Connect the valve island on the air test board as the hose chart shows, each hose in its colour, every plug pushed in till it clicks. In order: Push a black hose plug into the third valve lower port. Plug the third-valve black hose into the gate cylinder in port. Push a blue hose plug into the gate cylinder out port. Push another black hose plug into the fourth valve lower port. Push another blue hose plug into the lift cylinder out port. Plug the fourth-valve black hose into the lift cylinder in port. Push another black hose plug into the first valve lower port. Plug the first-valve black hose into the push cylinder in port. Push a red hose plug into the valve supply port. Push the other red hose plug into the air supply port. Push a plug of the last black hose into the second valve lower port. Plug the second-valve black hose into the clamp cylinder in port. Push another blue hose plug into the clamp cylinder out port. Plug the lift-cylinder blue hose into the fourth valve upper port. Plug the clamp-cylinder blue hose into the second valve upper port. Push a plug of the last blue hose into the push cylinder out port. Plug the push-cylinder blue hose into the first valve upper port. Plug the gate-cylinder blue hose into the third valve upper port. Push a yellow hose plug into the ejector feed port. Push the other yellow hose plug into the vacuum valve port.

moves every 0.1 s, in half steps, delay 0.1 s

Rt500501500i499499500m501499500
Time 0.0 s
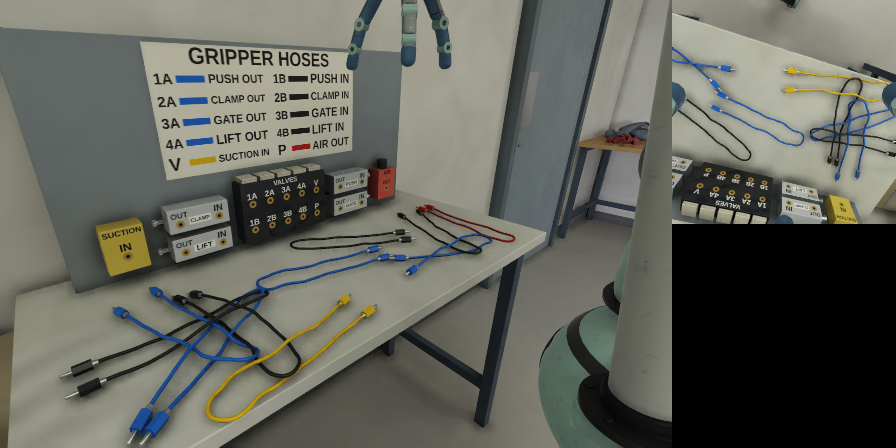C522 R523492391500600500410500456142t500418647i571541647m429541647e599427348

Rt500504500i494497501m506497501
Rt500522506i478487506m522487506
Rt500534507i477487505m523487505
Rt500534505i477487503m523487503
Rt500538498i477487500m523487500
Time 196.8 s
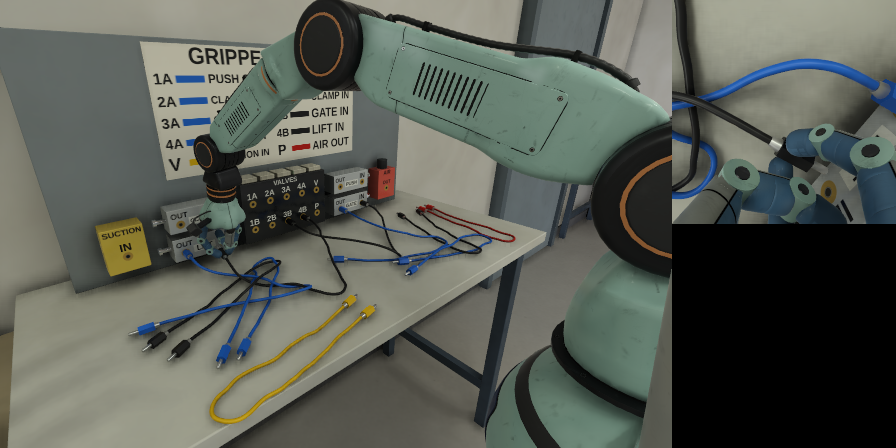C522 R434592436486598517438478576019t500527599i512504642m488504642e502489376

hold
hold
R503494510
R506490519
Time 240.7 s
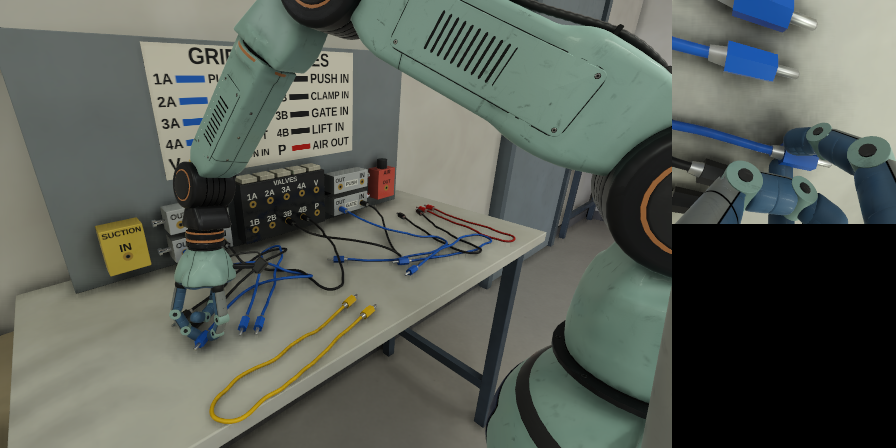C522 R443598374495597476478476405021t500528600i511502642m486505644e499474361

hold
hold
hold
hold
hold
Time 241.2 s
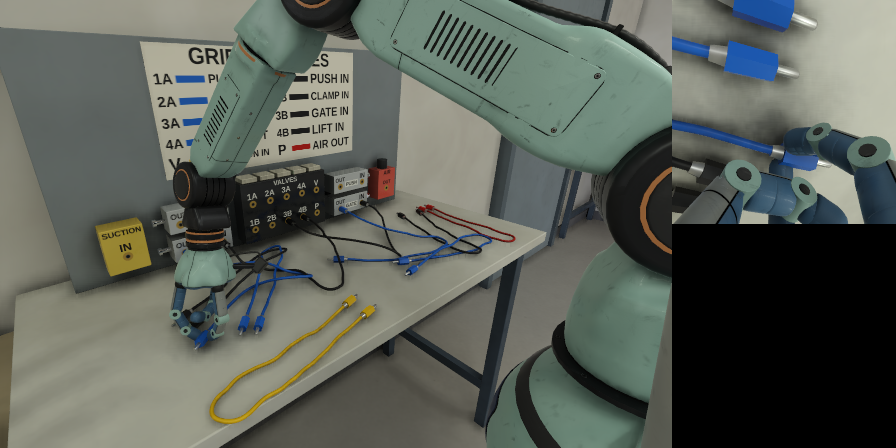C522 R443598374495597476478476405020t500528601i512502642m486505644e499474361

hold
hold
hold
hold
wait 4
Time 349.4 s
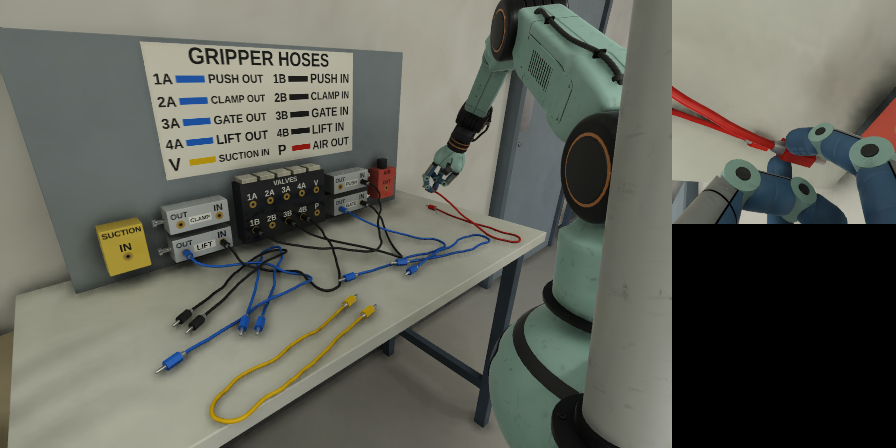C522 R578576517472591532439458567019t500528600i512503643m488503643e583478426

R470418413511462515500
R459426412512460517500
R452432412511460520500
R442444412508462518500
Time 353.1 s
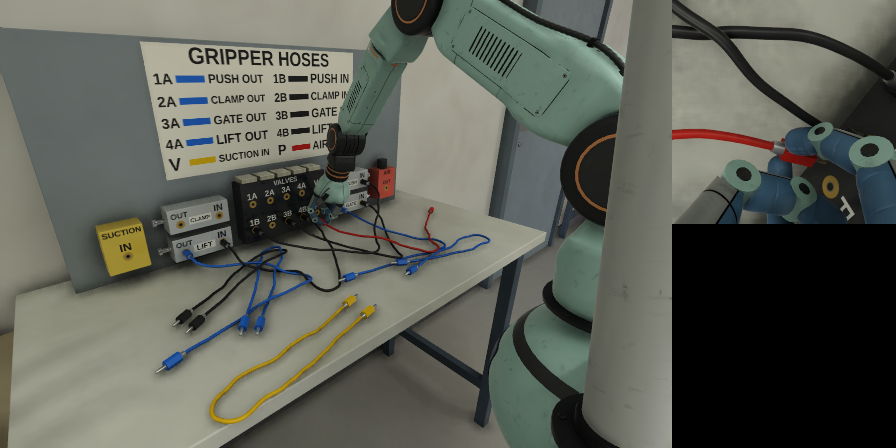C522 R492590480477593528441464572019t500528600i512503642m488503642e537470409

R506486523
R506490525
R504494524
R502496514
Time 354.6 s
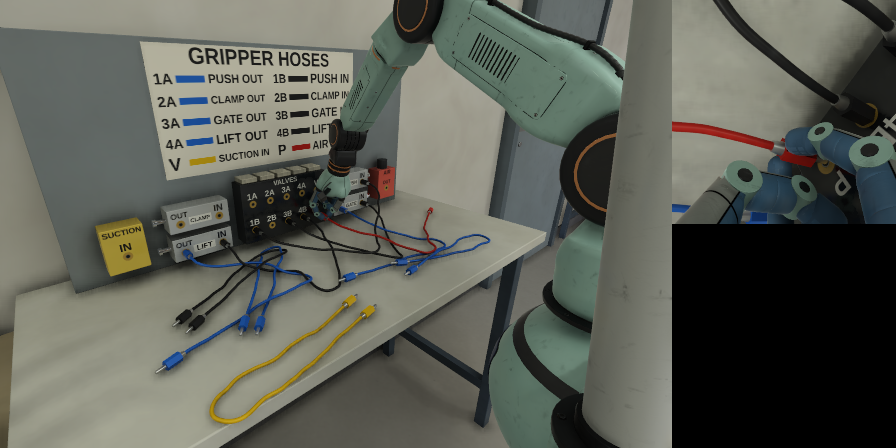C522 R493588487477593528441464572019t500528600i512503642m488503642e538473411

R499502504
R499502504
R499502504
R499502504
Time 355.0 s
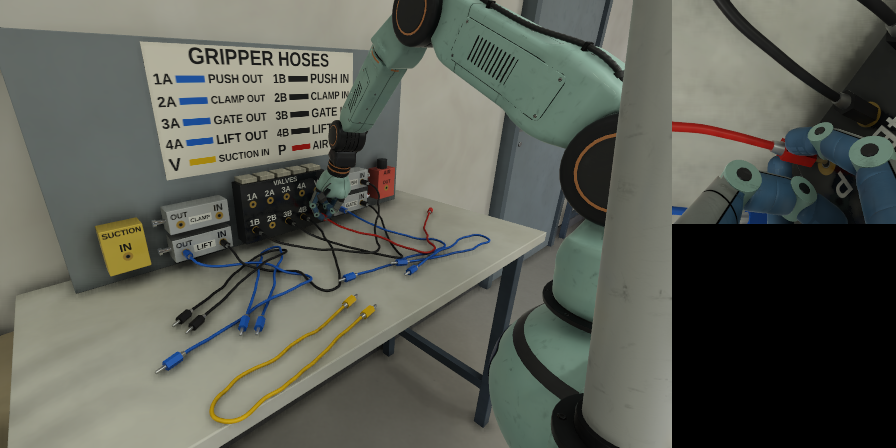C522 R493589487477593528441464572019t500528600i512503642m488503642e538474412

R499502504
R499502504
R499500498
hold
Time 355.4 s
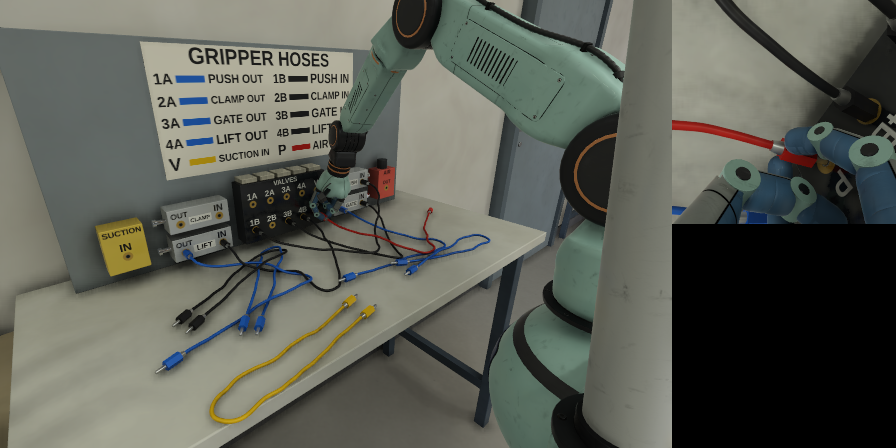C522 R493589488477593528441464572019t500528600i512502642m489503642e538474412

hold
hold
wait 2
R497498503
R495494504503500501500
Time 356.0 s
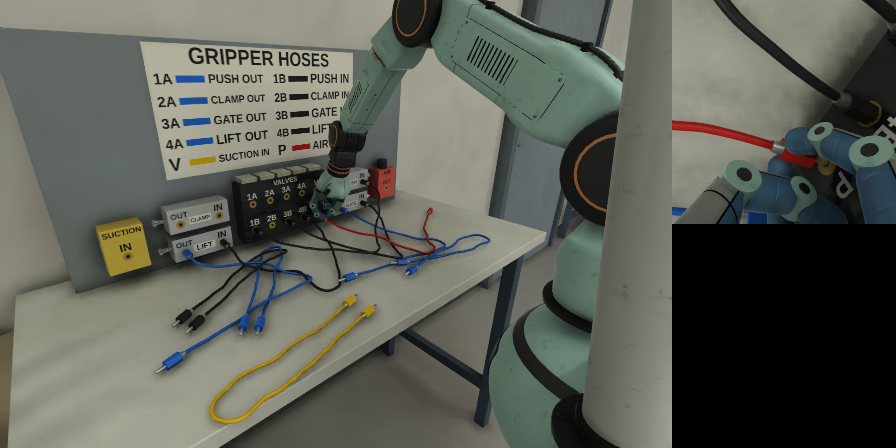C522 R493589488477593528441464572019t500528600i512503642m489503642e538474412

R496492501503500503500
R498488501504502505500
hold
R498496501503500501500
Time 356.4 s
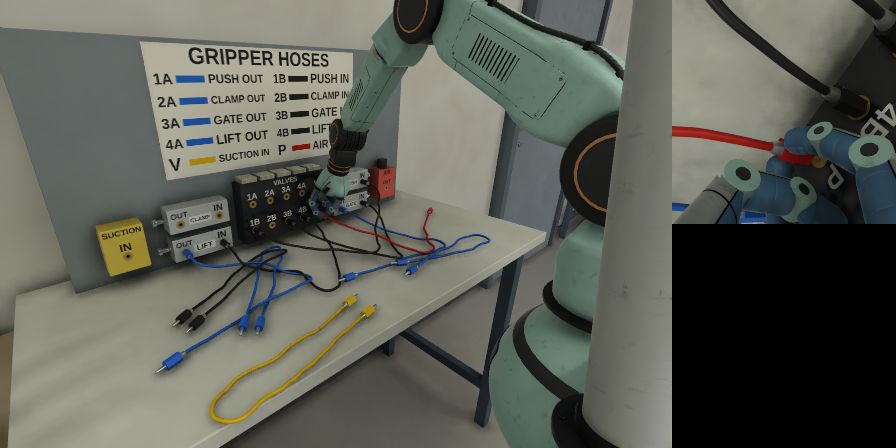C522 R492587488475592530442461572019t500528600i512502642m488502642e538473411

hold
hold
hold
hold
R498500501500498500500
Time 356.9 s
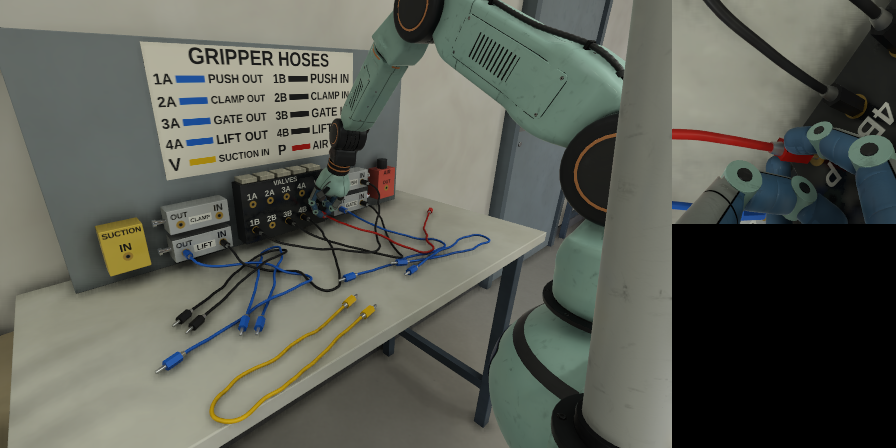C522 R492587488475592531442461571019t500528600i512502642m488502642e538472411

R495500504
R492500509
R491498511
R489496512
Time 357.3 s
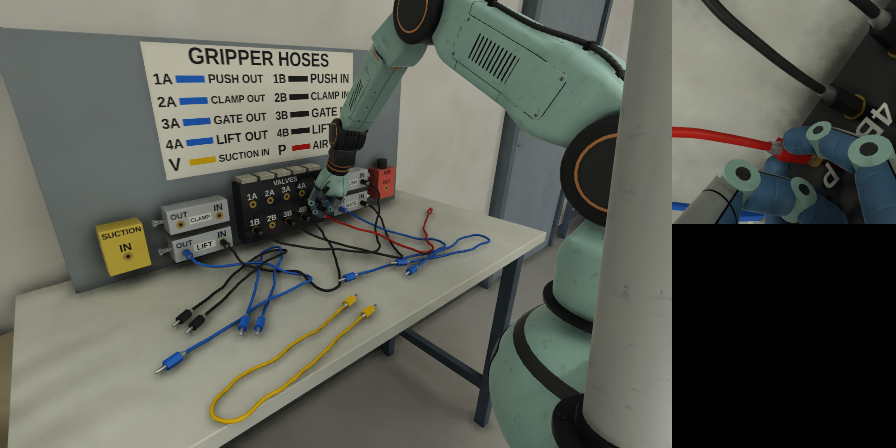C522 R491587489475592530441461571019t500528600i512501642m488500642e538473411

R489496512
R489500512
R492498509
hold
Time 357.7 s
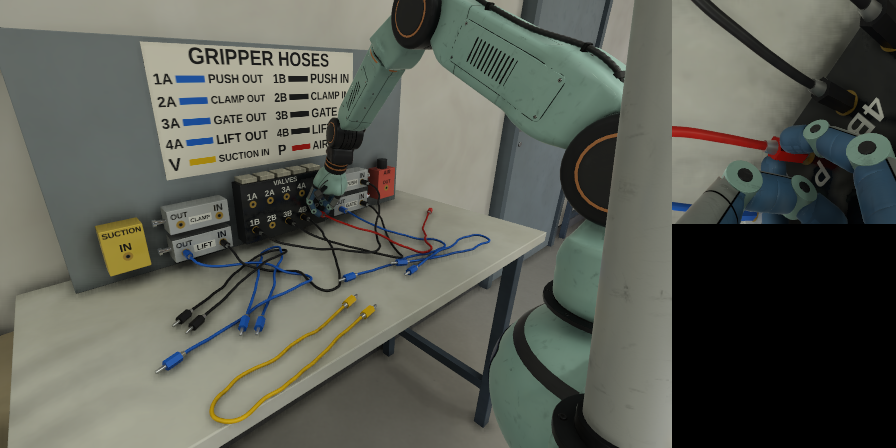C522 R490587490475592530441461571019t500528600i512498641m488498641e537475412

R499498503
R501500497
R501500497
hold
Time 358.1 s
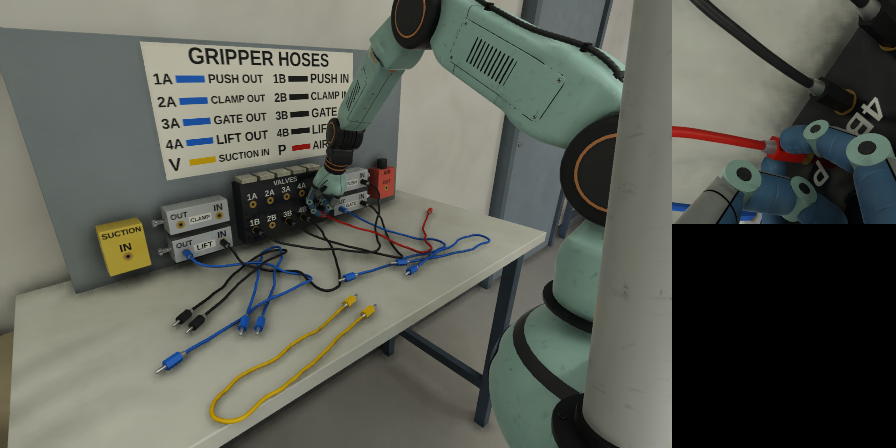C522 R490587490475592530441461571019t500528600i512499641m488499641e537474412

hold
hold
Rt500500501i506504499m494504499
Rt500500499
hold
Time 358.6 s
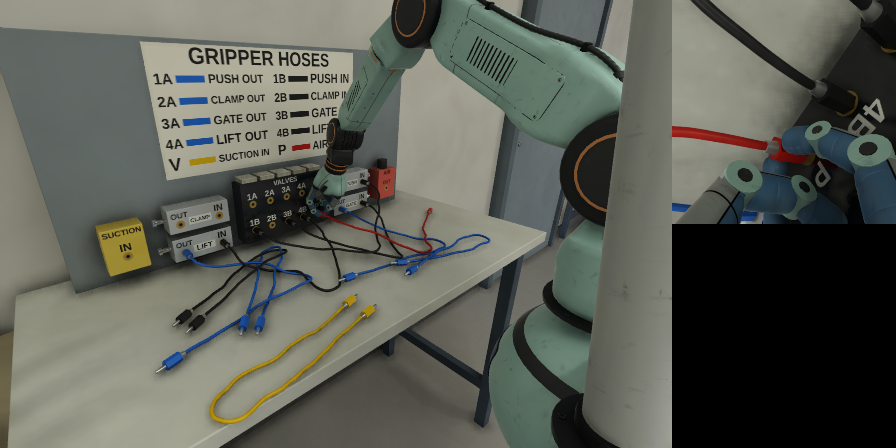C522 R490587490475592530441461571019t500528600i513501641m487500641e538474412

R502500499i507505500m493505500
Ri506507504m494507504
Ri502505504m498506504
Rt500500501i498503503m502503503
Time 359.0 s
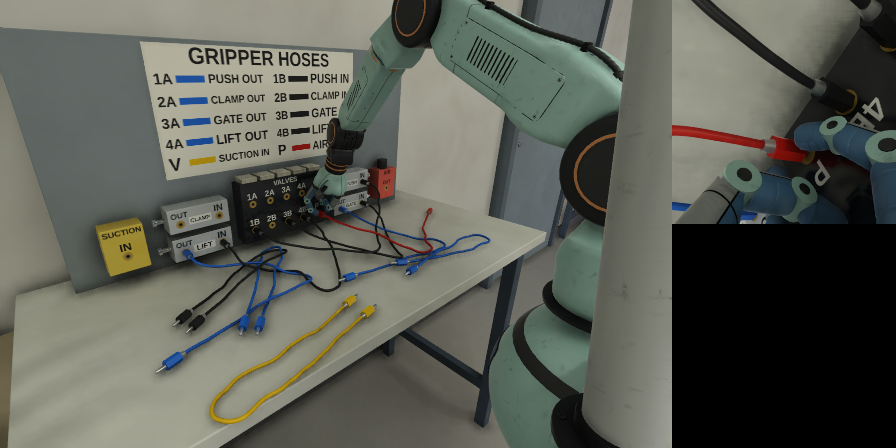C522 R490587490475592530441461571031t500528599i520507641m480506641e538474412

Ri498502503m502502503
Rt500500502
Rt500500502
Rm500501501
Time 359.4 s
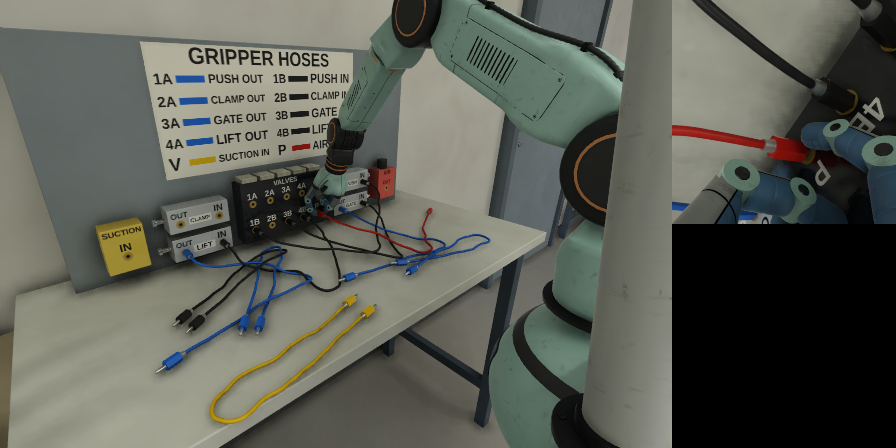C522 R490587490475592530441461571033t500528602i520511646m480511647e538474412

Rt500500501
hold
R508502491503500503500
R515502480506500506500
R518502477506500506500
R517502480506500504500
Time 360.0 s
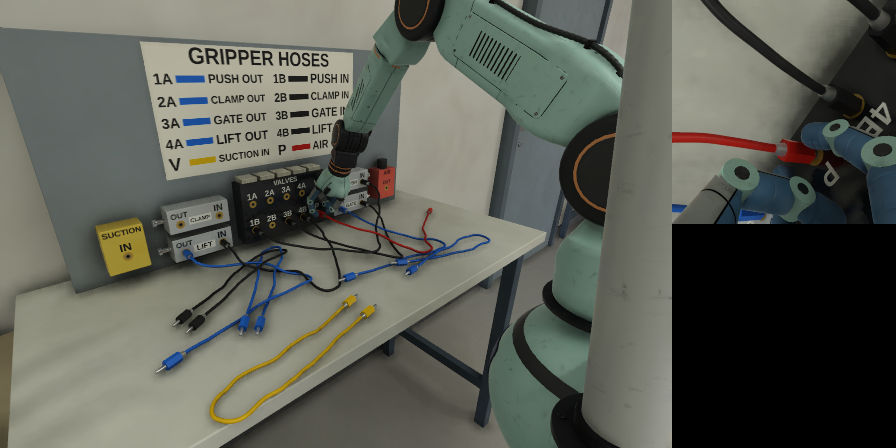C522 R492587488472590533443457570033t500528602i520511646m480512647e539472411

R511502488503500503500
hold
hold
hold
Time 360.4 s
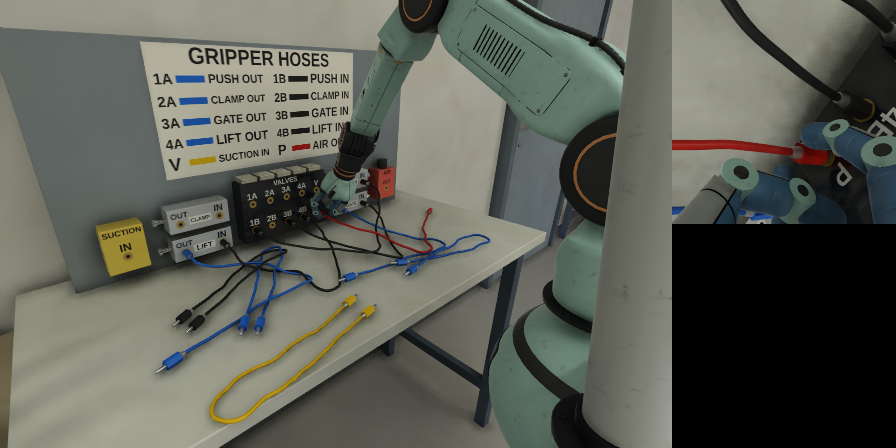C522 R494587485471589535443454569033t500528602i520511646m480512647e540469410

Ri494497501m507496500
Rm506496501
Ri494496501m506496501
Ri493496499m508496499
Ri492495498m509495497
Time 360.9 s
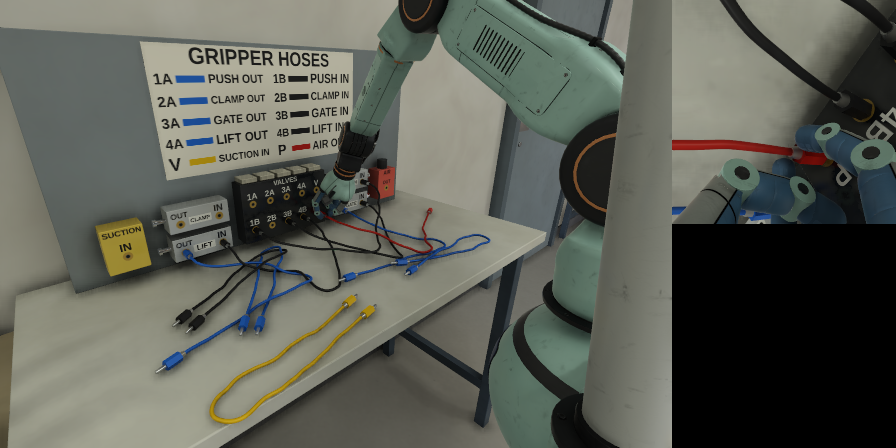C522 R494587485471589535443455569025t500528602i515509648m485508648e540469410

Ri492496498m508496498
Rm509495497
Ri491496497m510495496
Ri489495496m512495495
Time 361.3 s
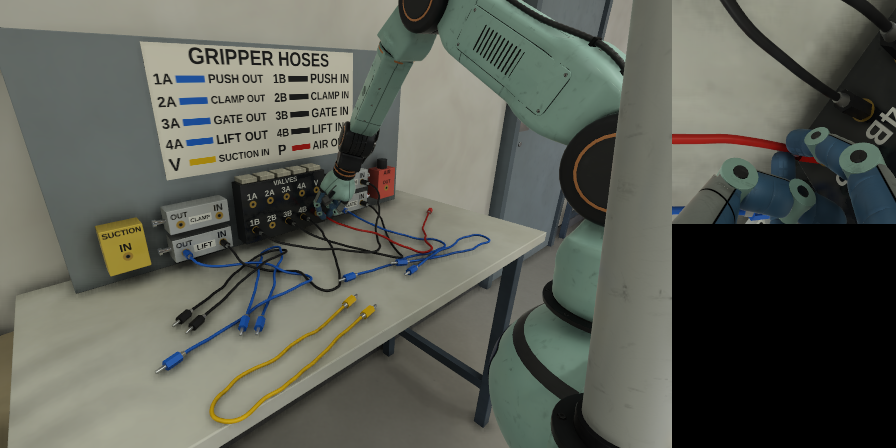C522 R494587486471589535443454569017t500528602i510505647m491504647e540469410

Rt500500498i488496494m513495492
Rt500500497i485496492m515495492
Ri484497492m515497492
Ri484499492m516498492
R496500501
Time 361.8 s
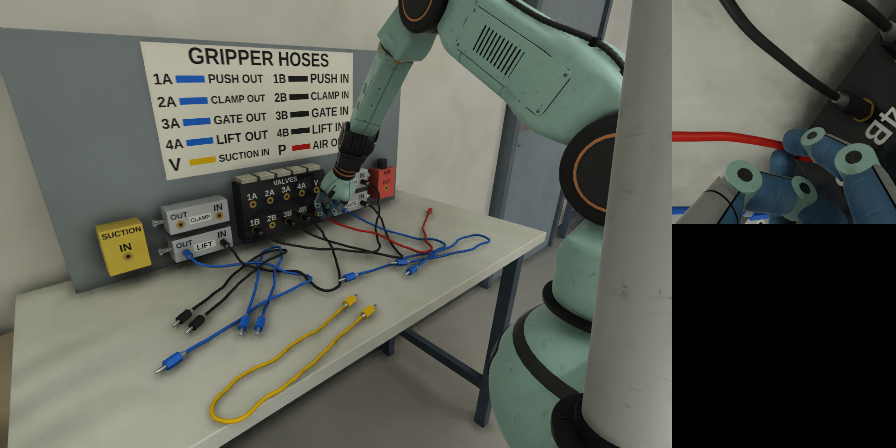C522 R494587486471589535443454569014t500528599i509503647m492503647e540469410

R494498506
R490496509
R488496514t500500502i496501498m504501498
R487496517t500500503i493503497m506503497
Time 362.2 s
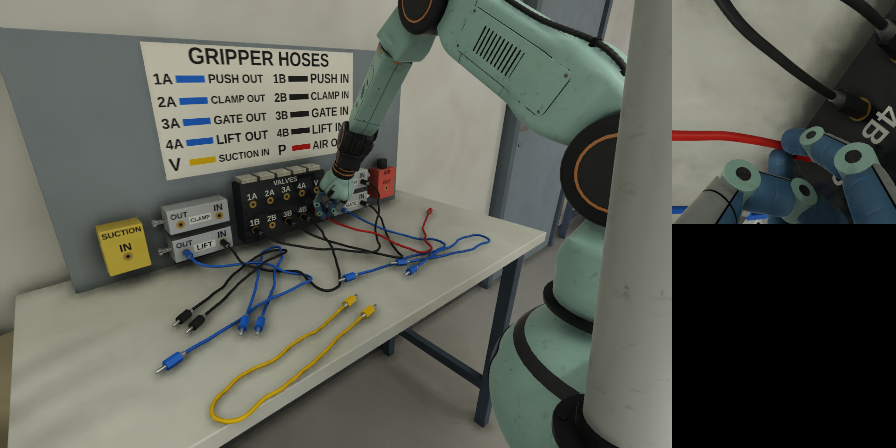C522 R493587486471589535443455569014t500528599i509501647m492501647e540470410

R485496518t500500502i490507496m508508497
R485496520t500500498i490507496m508508497
R486494521i490507497m508508498
R485498520i491508499m508508499
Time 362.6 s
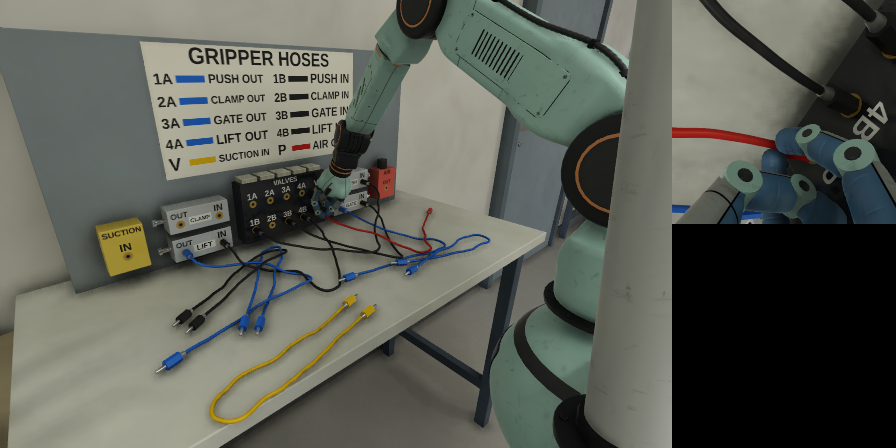C522 R492586488471590534443455569015t500528601i508497644m491497644e539471411

R485502518
R486502515
R487500511
R489498510
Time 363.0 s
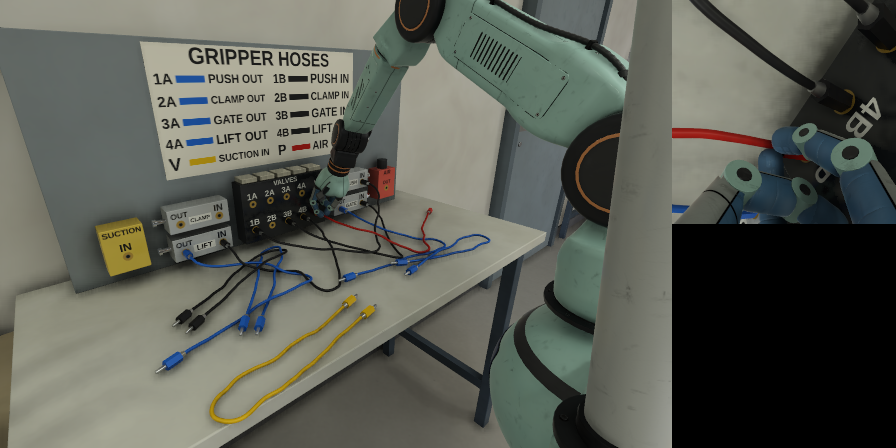C522 R490586489471590534443455569016t500528599i508495643m490495643e538472411

R489496512
R491496511
hold
hold
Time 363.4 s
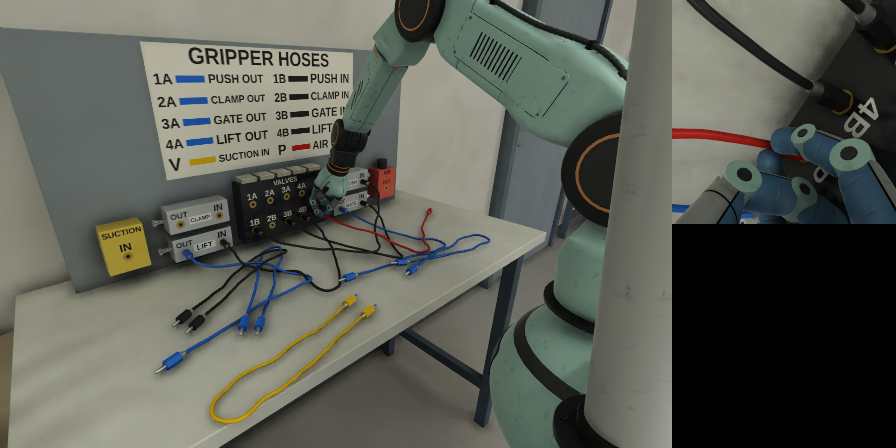C522 R490586489471590534443456569017t500528599i507494643m490494643e538472411

hold
R501500502
R508504491
R512506486
R514506485t500500501i496507501m508508500
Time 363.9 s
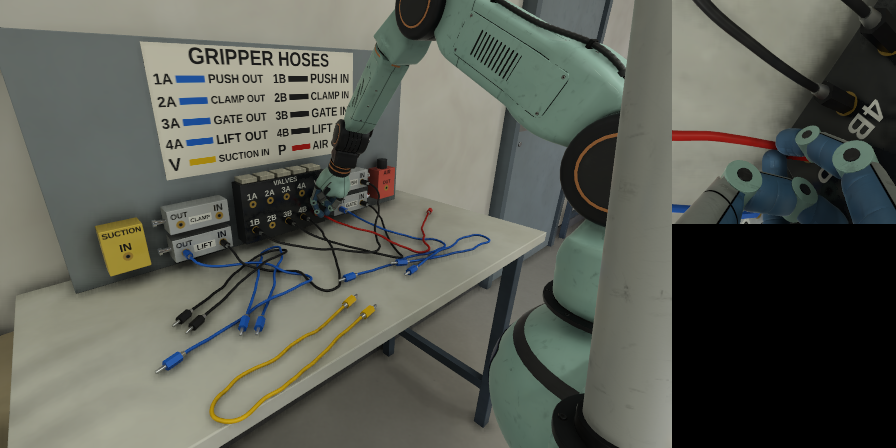C522 R491586488471589535443455569014t500528599i507500645m490499645e539471410

R510504491t500500502i495504500m513506499
Ri493500498
Rt500500502i490493494m513498495
Ri489489492m514493492
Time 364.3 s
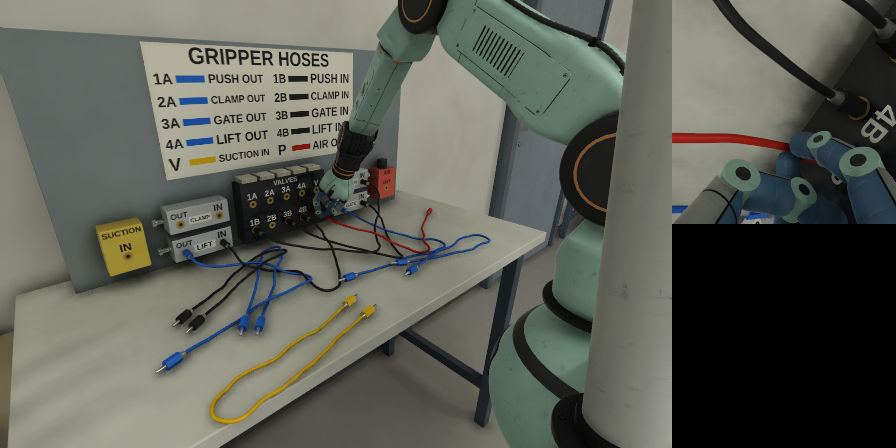C522 R493587486471589535444454569019t500528601i508509648m492509649e540469410

Rt500500498i501499498m499503499
Ri505505500m495507500
Ri504508500m496508500
Ri506509501m496507499
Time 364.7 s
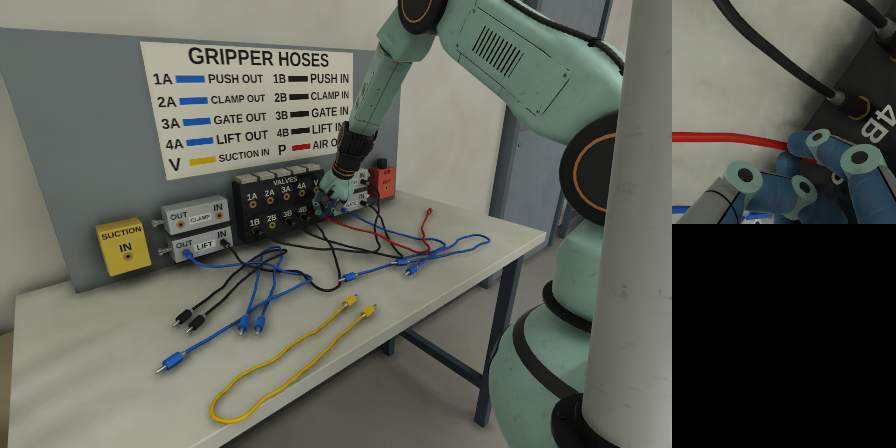C522 R493587486471589535443454569020t500528600i509508647m491510648e540470410

Ri505504501m494507500
Rt500500501i503500502m491508502
Rm487509504
Rt500500502m490506504
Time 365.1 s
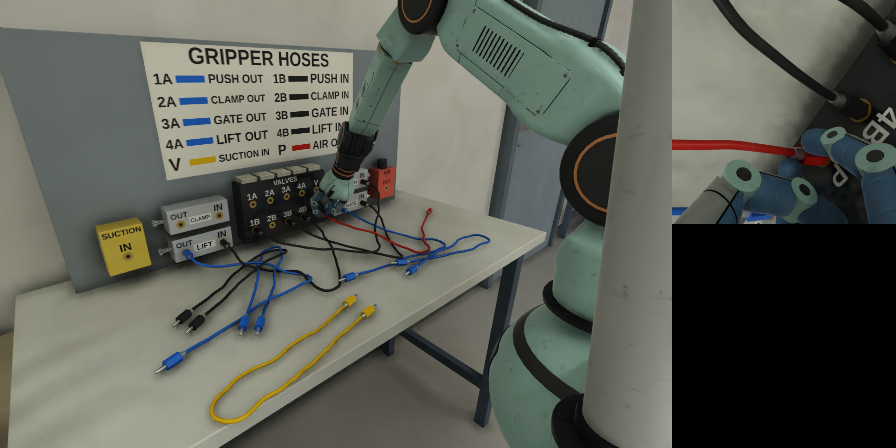C522 R493587486471589535443455569029t500528599i516514648m487513647e540470410

Rt500500502i500499499m494501502
Rt500500502i502498499m501495499
Ri503499498m503494497
Ri503499498m503495497
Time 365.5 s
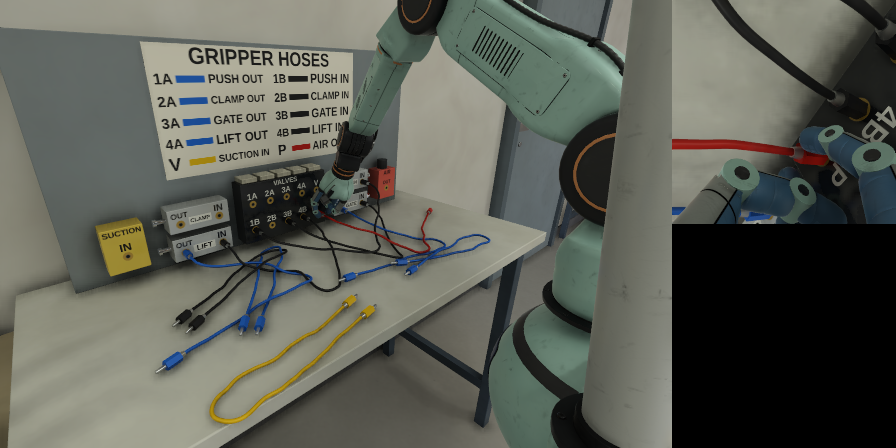C522 R493587486471589535443455569035t500528602i516512648m477517650e540470410

Ri503500499m502497498
R501498497
R510488486
R521474474
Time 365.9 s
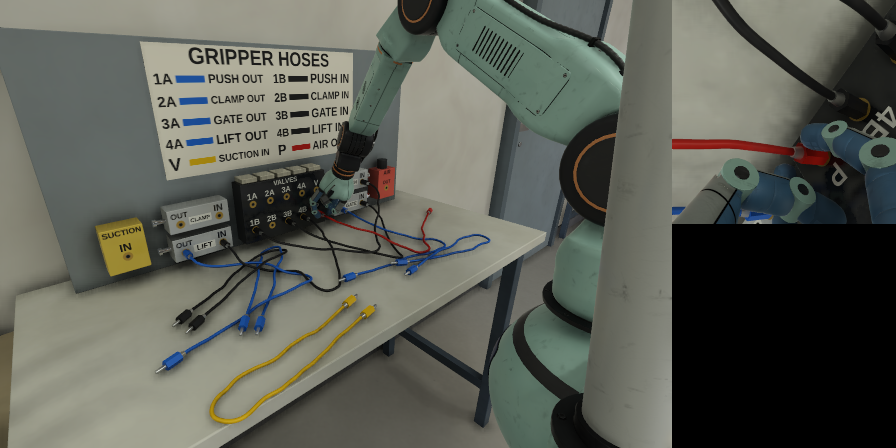C522 R493587486471589535443455569033t500528602i519512647m480512647e540469410

R534458462
R543450450498500501500
R546448447
R546450447500500500500
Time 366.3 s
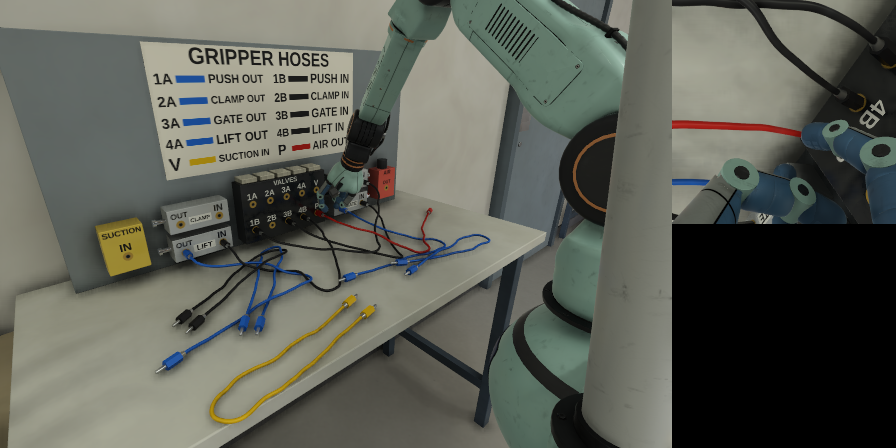C522 R500579478471589535444454569033t500528602i520512647m481512647e544459403

R540456455
R531466465
R517484480
R506496494
